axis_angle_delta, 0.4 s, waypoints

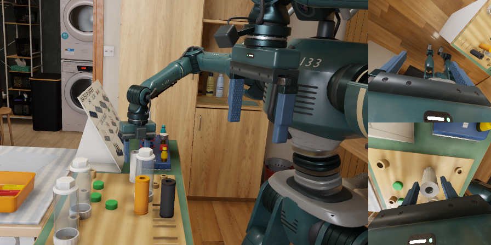R 343 -414 90, 0 0 -100, -100 2 0, 54. L 362 207 374, 0 0 -100, 0 -100 0, 110. Base. Camera 713 658 515, -43 -87 -25, -90 43 7

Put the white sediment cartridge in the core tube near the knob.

right position: 0.0 0.0 -0.4; rotation: -0.04 0.43 -0.90 0.7; gripper: 3.5
left position: 0.0 0.0 0.0
base: 0.0 0.0 0.0
